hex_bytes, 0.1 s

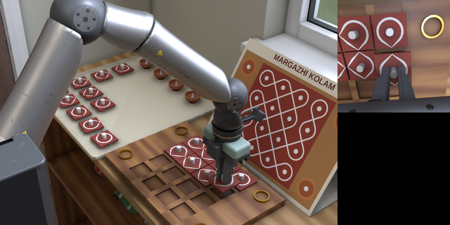R 128 779 885, 0 100 0, 58 0 -81, 12. Camera 851, 0 56 83, 100 0 0

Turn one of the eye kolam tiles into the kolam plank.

7F37FC86C800800800FFF
